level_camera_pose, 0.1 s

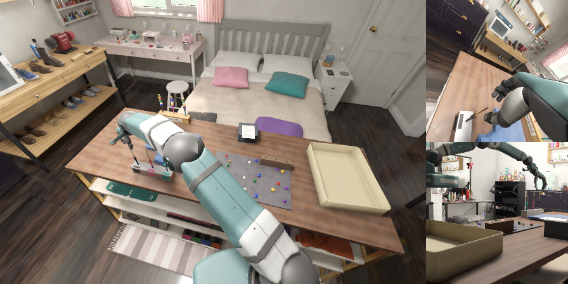R -404 642 615, -3 100 3, -69 -4 73, 36, tips 15 21 125, 24 72 125, 6 72 125. Base. Head -8 47. Camera 1677, 0 72 70, 100 0 0
R399660404497600503431496573036t500500500i500500500m500500500 B500500500 E500500

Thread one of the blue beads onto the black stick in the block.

R399658404497600502431496573036i500501500
